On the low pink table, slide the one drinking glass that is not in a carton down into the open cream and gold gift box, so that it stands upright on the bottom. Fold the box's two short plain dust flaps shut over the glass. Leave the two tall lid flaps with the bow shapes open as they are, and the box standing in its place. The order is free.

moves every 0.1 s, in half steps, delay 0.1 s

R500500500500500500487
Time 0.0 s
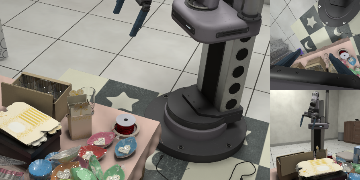C535 R497694637468595507548522415128e571577659

R496504495496508499500
R489512485487522498486
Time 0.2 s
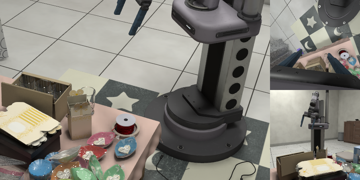C535 R497694637469595507547522415115e571577659

R482520474478538494500
R476526468471550492487
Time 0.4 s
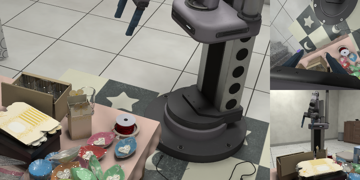C535 R495695635471595504538516409101e569577658

R473530463469558492500
R472532460469560492486
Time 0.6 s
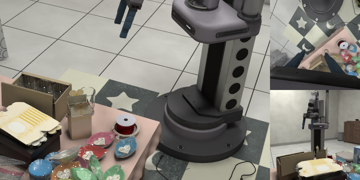C535 R492699631474597499519504402088e563577655

R472532460471562492500
R471532462473562490486
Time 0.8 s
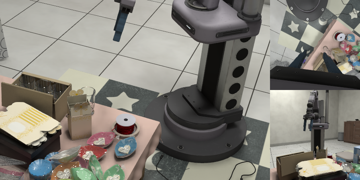C535 R488703626477597493489490401074e554579652

R471534462471562489500
R471534462473562490487
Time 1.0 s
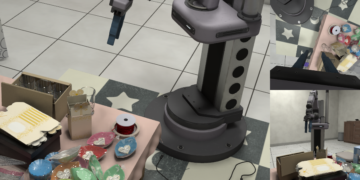C535 R486706623479597489471483406060e551580651

R471534462474562488500
R471534462475562487486
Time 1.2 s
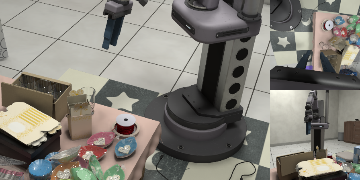C535 R483710618480597484449476417047e545582649

R470534463476562485500
R471534464476562485487
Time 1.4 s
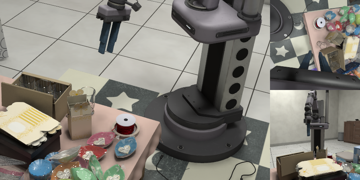C535 R480714615481596480429473435033e539585647

R473534466477562484500
R473536466479562482488
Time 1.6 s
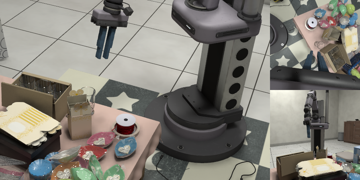C535 R477717611482595476415473456020e534588645

R473536466477562481500
R473534466478562479500
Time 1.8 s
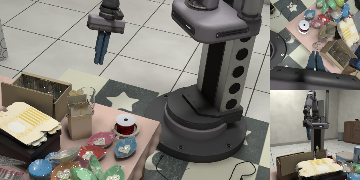C535 R474722607483595473405477479006e529591643

R475532467478560479500
R478532469478554479500
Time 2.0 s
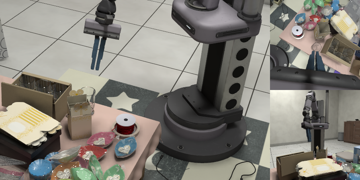C535 R471725603484594469401484504006e525595642

R482526477481544481500
R486518482486534485500
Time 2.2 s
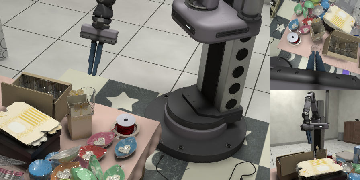C535 R469729600485592465403494525006e521599640

R491510489491520491500
hold
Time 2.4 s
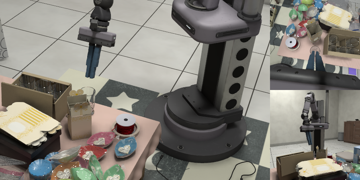C535 R467731599486592463407500535006e518601640

hold
hold
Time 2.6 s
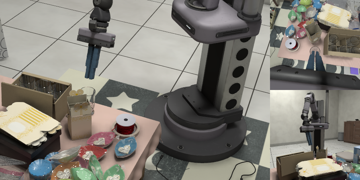C535 R467731598486591462407500537006e517602640

R500500500
hold
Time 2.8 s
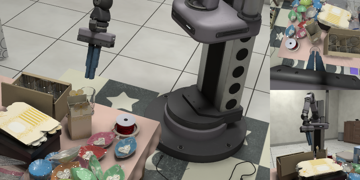C535 R467731599486591462407500537006e517602640

hold
R498520496
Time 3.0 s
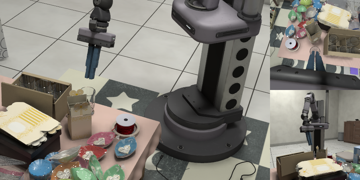C535 R467731598485591462407500536006e517602640

R494542491499502502500
R494556488
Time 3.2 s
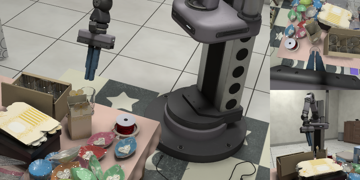C535 R467734598485591462407500537006e517603640

R494554488
R493546490
